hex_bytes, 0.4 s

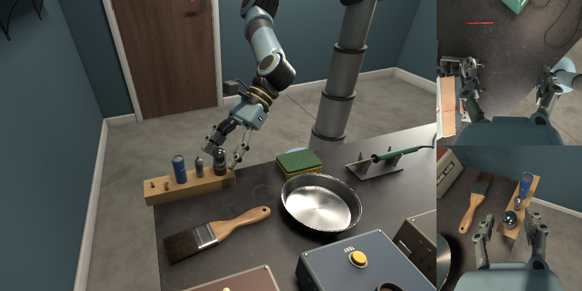R -17 362 434, -59 64 -49, -64 0 77, 60. L 944 223 573, -21 90 -38, -80 6 59, 104. Camera 438, -3 60 80, 100 5 0

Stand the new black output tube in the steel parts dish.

809807802800800800C21800800800800800800000
